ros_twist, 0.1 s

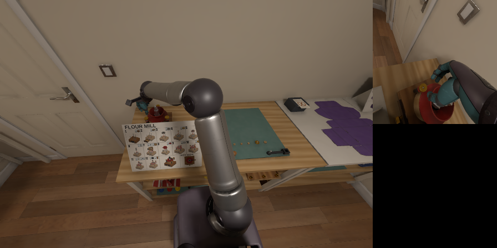R 602 367 219, 0 0 -100, 77 64 0, 32, tips 15 23 124, 23 71 125, 7 70 125, -10 40 65, -22 39 59. Base. Camera 20 150 759, 65 -5 -76, -8 -100 0

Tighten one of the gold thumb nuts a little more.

twist: {linear: {x: -0.002, y: -0.109, z: 0.082}, angular: {x: 0.00, y: -0.01, z: -0.68}}
gripper: {position: 0.027}
thumb: {thumb_x: 0.004, thumb_y: 0.057, thumb_z: -0.010}
index: {index_x: 0.000, index_y: -0.018, index_z: -0.010}
middle: {middle_x: 0.000, middle_y: -0.023, middle_z: -0.010}
ring: {ring_x: 0.000, ring_y: 0.006, ring_z: -0.015}
little: {little_x: 0.000, little_y: 0.000, little_z: 0.000}
cmd_vel: {linear: {x: 0.000, y: 0.000}, angular: {z: 0.00}}
